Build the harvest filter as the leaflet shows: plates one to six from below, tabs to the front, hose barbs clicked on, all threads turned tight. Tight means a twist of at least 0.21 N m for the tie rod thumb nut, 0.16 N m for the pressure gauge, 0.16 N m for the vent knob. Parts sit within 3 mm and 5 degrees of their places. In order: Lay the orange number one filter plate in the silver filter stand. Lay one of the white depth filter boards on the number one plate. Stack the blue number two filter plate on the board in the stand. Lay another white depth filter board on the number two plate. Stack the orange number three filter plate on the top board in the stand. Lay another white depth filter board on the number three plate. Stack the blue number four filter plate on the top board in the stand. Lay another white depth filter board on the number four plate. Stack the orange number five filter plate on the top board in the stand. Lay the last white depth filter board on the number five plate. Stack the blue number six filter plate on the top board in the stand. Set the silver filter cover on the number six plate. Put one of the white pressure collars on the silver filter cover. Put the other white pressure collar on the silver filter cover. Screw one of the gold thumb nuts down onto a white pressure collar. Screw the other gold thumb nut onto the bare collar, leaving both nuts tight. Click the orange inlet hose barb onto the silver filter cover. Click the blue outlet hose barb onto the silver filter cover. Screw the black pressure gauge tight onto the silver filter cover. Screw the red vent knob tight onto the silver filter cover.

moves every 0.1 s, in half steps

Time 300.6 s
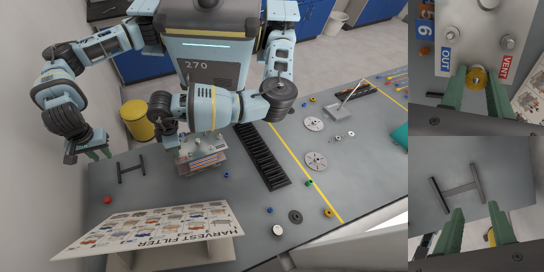C555 R403644331500600500404500473033e370593400 L467645338502600500522500403026e543592345

L500500498502504500500
hold
hold
L500500498500452500510
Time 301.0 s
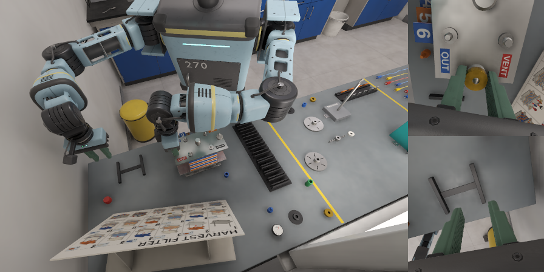C555 R403644331500600500404500473033e370593400 L467645338502600500520500402026e543592345

L500500498500404500509
L500500498500388500500e500500500
L500500500498388498500
L500498502498390498500
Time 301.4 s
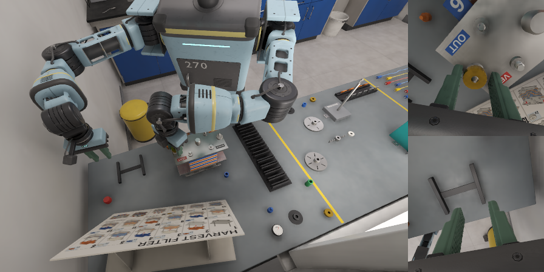C555 R403644331500600500404500473033e370592400 L467645338502600501583499444035e543592345

L500500502498390500500
L500500500498388500500e500498500
L500502500500388498500
L500500500500390498500
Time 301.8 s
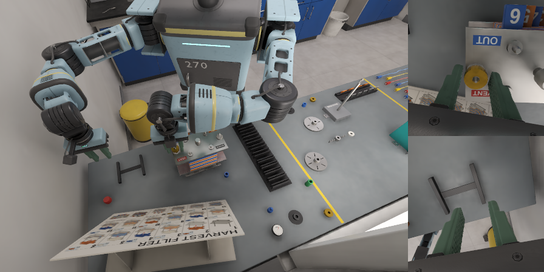C555 R403644331500600500404500473033e370592400 L467645338502600501597498525035e543593345

L500502500498390498500
L500500500498388498500e500498500
L500500500498388500500
L500498500498390500500
